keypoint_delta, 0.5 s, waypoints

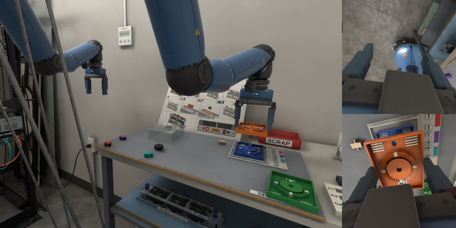R 281 149 583, 0 100 0, 89 -1 -45, 89. L -391 84 942, 0 100 0, 94 0 -33, 94. Base. Camera 261, 1 20 98, 100 -3 0

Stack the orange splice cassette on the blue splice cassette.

R499513500505499498496499503 B500500500
